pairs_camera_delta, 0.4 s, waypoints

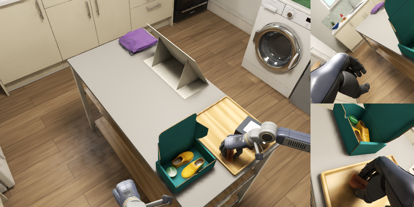R 349 244 1224, 0 65 76, -97 -17 15, 27, tips 15 22 125, 21 63 126, 4 63 125, -13 62 122, -28 59 109. L -88 332 926, -6 52 85, 41 79 -45, 24, tips 15 -27 124, 21 -67 126, 4 -66 125, -12 -67 122, -27 -69 109. Base. Camera 1111, 0 -65 -76

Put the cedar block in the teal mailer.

R: position x=+1 y=-20 z=-23 rotation rx=+0.2 ry=+0.2 rz=+0.3 grip=-14 thumb thumb_x=+1 thumb_y=+22 thumb_z=-6 index index_x=+0 index_y=-11 index_z=-3 middle middle_x=+0 middle_y=-4 middle_z=-2 ring ring_x=+1 ring_y=-3 ring_z=-1 little little_x=+0 little_y=+0 little_z=+0 | L: position x=+0 y=+0 z=+0 thumb thumb_x=+0 thumb_y=+0 thumb_z=+0 index index_x=-1 index_y=+0 index_z=-1 middle middle_x=+0 middle_y=+0 middle_z=+0 little little_x=+0 little_y=+0 little_z=+0 | base forward=+0 left=+0 turn_left=+0.0
